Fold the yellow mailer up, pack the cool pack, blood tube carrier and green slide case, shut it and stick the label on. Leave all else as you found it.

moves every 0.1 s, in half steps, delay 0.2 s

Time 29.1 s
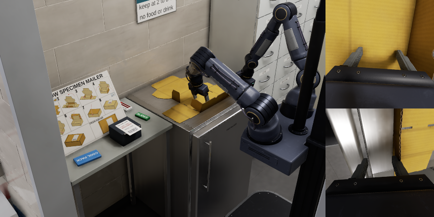C532 R598772728483597518434476571060e641646702 L545777715523595521568500427084e536677639

R438492501
R440492485
R444494473
R450498465
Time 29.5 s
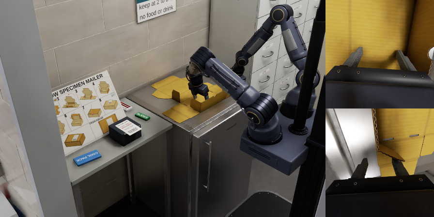C532 R585771729484597518434476571060e636649703 L545777715523595521568500427084e536677639

R453498461500500500460
R458498467500500500460
R460496473500500500460
R482502472
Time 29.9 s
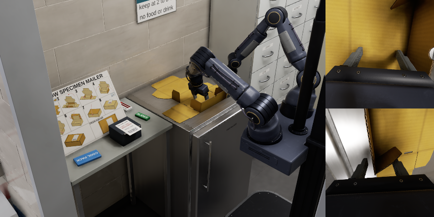C532 R575770721484597518434476571060e629651699 L545777715523595521568500427084e536677639

R506506468
R514506478500500500467
hold
hold
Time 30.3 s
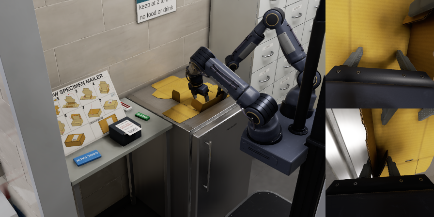C532 R574771716484597518434476571021e627650695 L545777715523595521568500427084e536677639

R502500500500500500490
hold
hold
hold
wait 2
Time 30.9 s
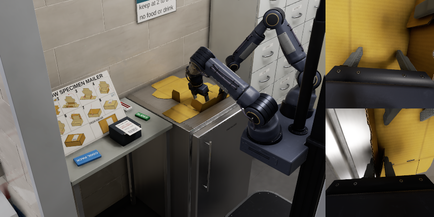C532 R574771715484597518434476571011e627650695 L545777715523595521568500427084e536677639

R502500502500500500515
hold
hold
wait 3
R502492498500500500518
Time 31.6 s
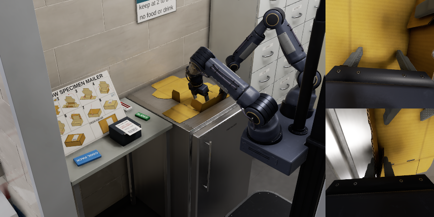C532 R574771716484597518434476571026e627650695 L545777715523595521568500427084e536677639

R510460492
R516428490500500500474e558462483
R516426512496504498500e558470499
R511446542494508496500
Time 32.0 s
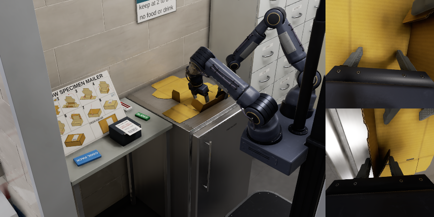C532 R575766715484597518434476571044e633646693 L545777715523595521568500427084e536677639

R501476572492514494500
R497494590490516494500
R495502596488516492500
R495504598488516492500
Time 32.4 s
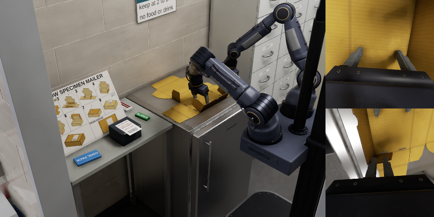C532 R576756725488598514439482577014e638647700 L545777715523595521568500427084e536677639

R495504598490518494500
R495504594490518494500
R493510594490516494500
R489522592492514494500
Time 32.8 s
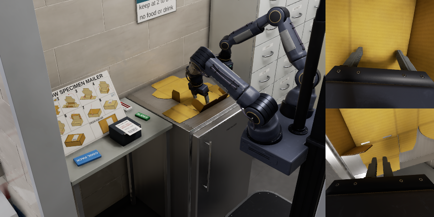C532 R575757746495600507449492586014e634657712 L545777715523595521568500427084e536677639

R483542582494512494500
R475558568496508496500
R473572554
R473576540
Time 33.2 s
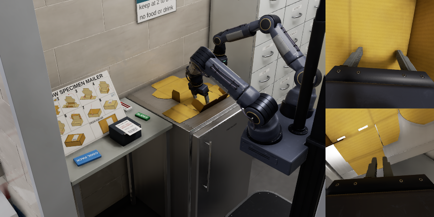C532 R572764765500600500457500590014e626674722 L545777715523595521568500427084e536677639

R482562522
R492540506
R498518498
R498508496
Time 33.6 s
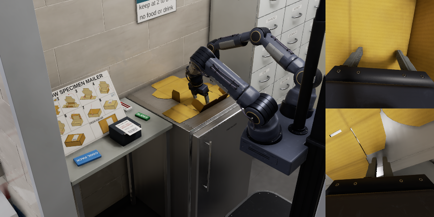C532 R567778772501600500458501591014e621687726 L545777715523595521568500427084e537676639

R496506496500502500500
R492506492
R488504488
R486504484
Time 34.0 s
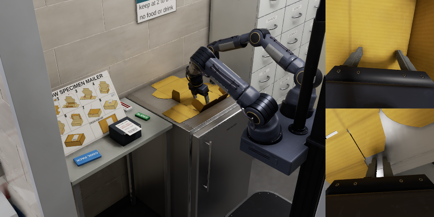C532 R567779772501600500459500591014e620687726 L545777715523595521568500427084e536677639

R488500486
R490494490
R492486492
R490476490
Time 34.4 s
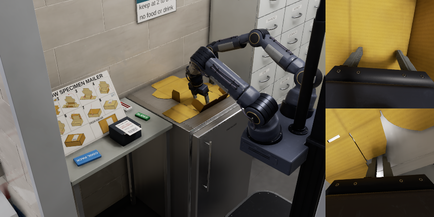C532 R566779771501600501459500591013e619687725 L545777715523595521568500427084e537677639

R486470486
R484468484
R480466480
R474466474
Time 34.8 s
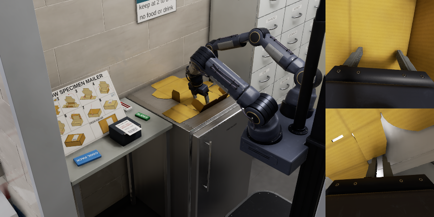C532 R565774770502600501459500591013e619684724 L545777715523595521568500427084e537677639

R470470470
R468476468
R464484464
R461492463
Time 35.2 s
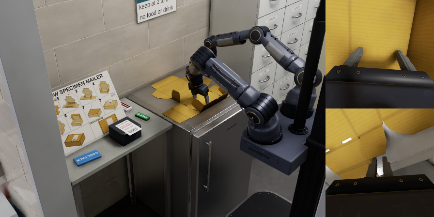C532 R562767767502600501459500591013e618681721 L545777715522595521568500427084e537677639

R459500463
R459504461
R461512463
R466518466
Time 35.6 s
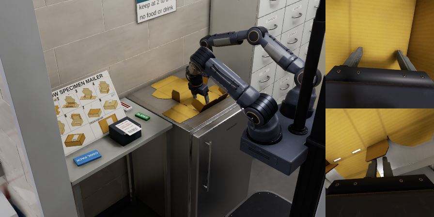C532 R553765760501600500458500591014e614682717 L545777715523595521568500427084e536677639

R470526470
R474532476
R480540482
R488542486
